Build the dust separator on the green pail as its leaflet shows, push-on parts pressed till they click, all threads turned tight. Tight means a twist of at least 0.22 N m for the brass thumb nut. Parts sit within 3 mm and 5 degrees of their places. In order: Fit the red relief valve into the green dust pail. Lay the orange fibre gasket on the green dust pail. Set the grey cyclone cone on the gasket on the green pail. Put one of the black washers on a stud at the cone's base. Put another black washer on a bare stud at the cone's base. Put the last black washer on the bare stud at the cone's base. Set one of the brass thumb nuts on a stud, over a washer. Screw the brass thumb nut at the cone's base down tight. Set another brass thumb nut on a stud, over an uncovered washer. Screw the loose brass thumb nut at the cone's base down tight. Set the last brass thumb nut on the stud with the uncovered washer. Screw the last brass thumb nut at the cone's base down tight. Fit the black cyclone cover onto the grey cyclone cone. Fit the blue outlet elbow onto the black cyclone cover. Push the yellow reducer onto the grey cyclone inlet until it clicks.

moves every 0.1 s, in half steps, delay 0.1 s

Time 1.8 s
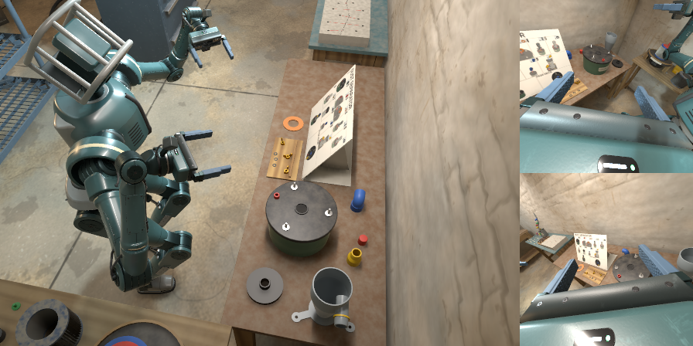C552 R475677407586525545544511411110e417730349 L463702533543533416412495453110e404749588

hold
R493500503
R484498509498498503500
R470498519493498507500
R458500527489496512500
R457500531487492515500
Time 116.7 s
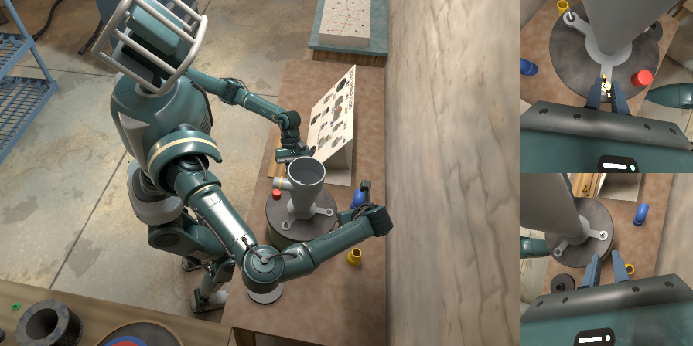C552 R563738396488581558598500521021e501690332 L528762440508578438401500488017e473731528

hold
hold
hold
L500500500499504502512
hold
hold
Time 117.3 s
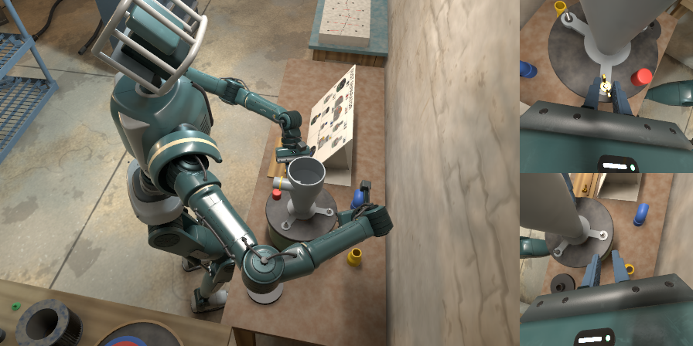C552 R563738396488581558598500521021e501690332 L528762440506578437400500490026e473731527

L500500500500500500500
hold
hold
L499494502
L498486503
L493476507
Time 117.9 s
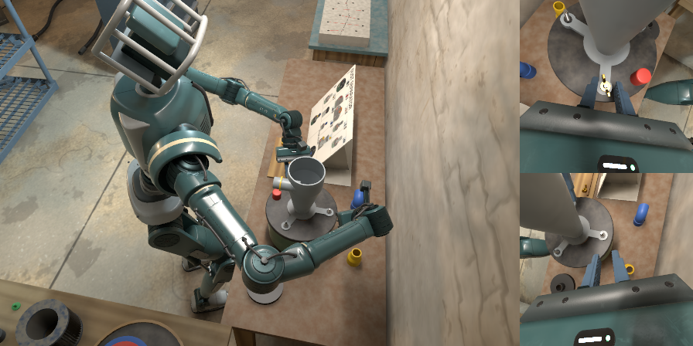C552 R563738396488581558598500521021e501690332 L528761440506578437400500491029e473731527

L484466509
L467462514
L450462517
L434468518e472508534
L424474519e466512535
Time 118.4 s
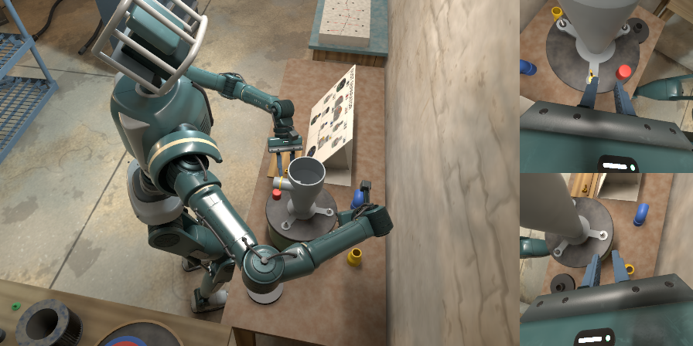C552 R563738396488581558598500521021e501690332 L520751443506578437400500491029e472729533

L419482520e462512537
L419488520
L424494519
L434500515
L452502511
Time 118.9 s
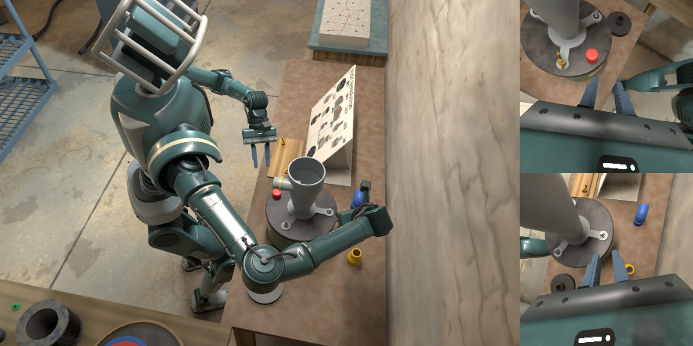C552 R563738396488581558598500521021e501690332 L499747449506578437400500490029e461732543

L470502509
L488502504
hold
L500500500
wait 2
B498504494
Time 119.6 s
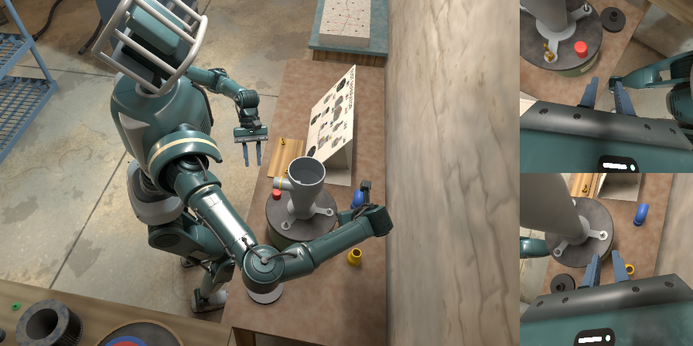C552 R563738396488581558598500521021e501690332 L493748450506578437400500491029e457733546

B495511484
B491519473
B488526464
B486530458
B485532455
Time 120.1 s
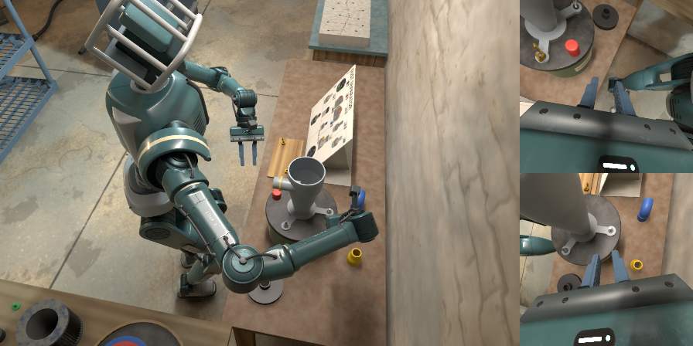C552 R553738392492581558599500514021e488690333 L488748451501578437400500498029e459733550

B485532455
B486529459
B489524465
B492517475
B496510486
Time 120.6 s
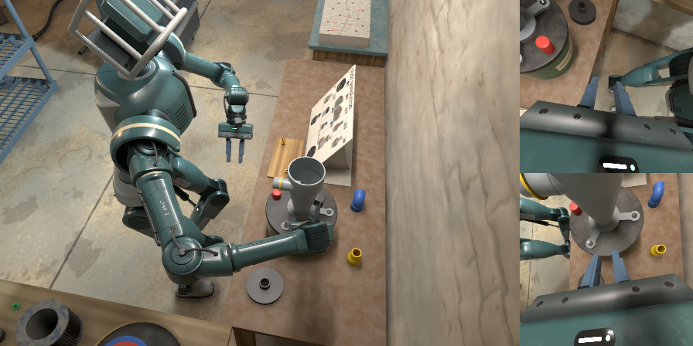C552 R531738386502581559600500498021e457690338 L476748454491578437401500514029e463733556

B497505493
B494507487
B487514473
B481523459
B476529450
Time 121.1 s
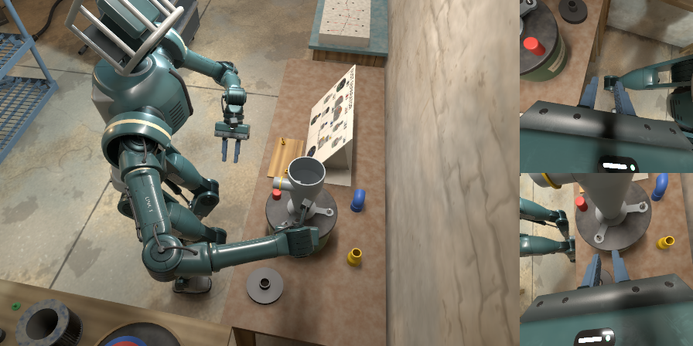C552 R522739383505581559600500491021e445690340 L472748455487578438402500520029e465733558

B474532446
B475531447
B479527454
B484520464
B490511479
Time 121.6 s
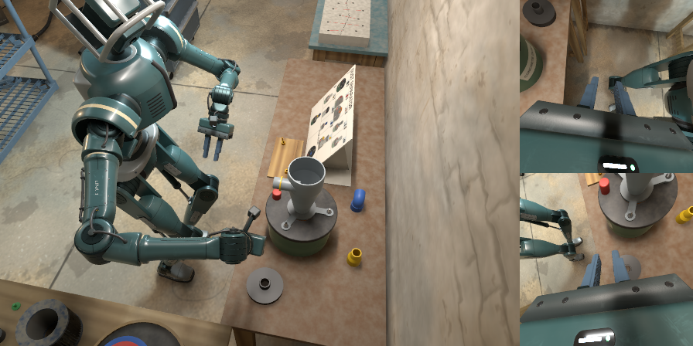C552 R491738379516581557596500473021e407690350 L455748459476578442408500538029e468733560

hold
hold
hold
hold
hold
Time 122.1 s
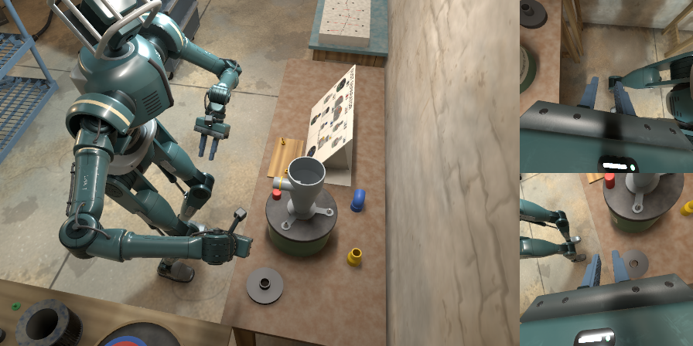C552 R485738378518581556595500469021e400690353 L452748459474578443409500542029e468733561

hold
hold
R503502514
R506504531
R511510556
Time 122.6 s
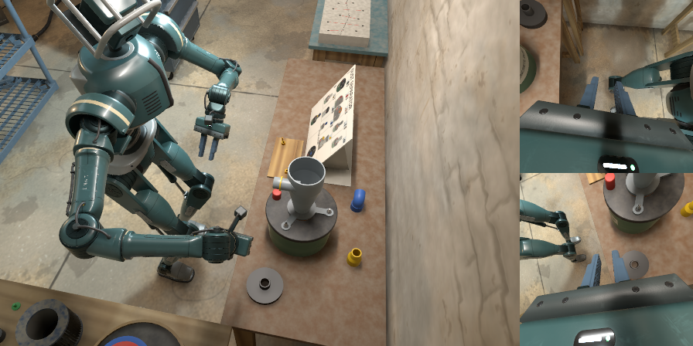C552 R486738380518581556595500469021e400690353 L452748459474578443409500542029e468733561

R515514578500502500500
R515522595500506500500
R513528601500510500500
R513534601500512500500
R513538601500514500500
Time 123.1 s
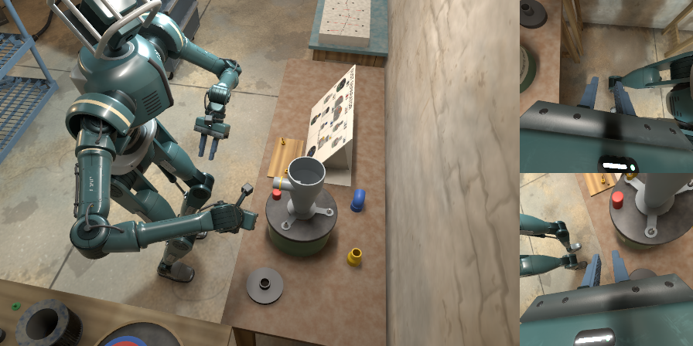C552 R489744403521581555593500464021e404693354 L452748459474578443409500542029e468733561

R514540599500516500500
R514542599499516502500e545522516
R518544597497516501500e553524522
R522546595498516499497e560528529
R523550593500516500500
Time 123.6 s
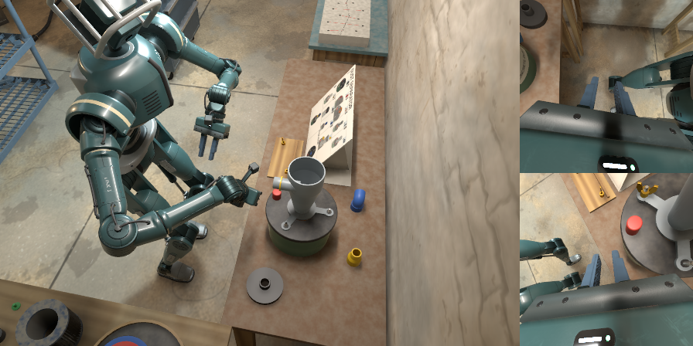C552 R494756430528582550588500452021e416699358 L452748459474578443409500542029e468733561

R527550591500518500500
R533550590500518500500
R537552588500516500500
R542554584497516501500
R545556579497516501500
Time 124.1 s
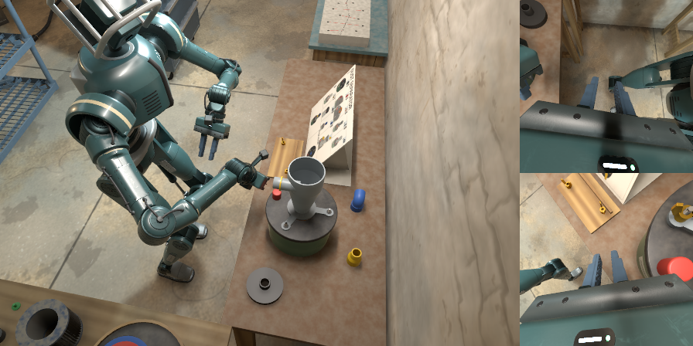C552 R503769455535582546579500439018e434710371 L452748459474578443409500542029e468733561

R552556577500516500500
R555556572500514500500
R558552564e543526583
R554546552498504499500e537516576
R544532535
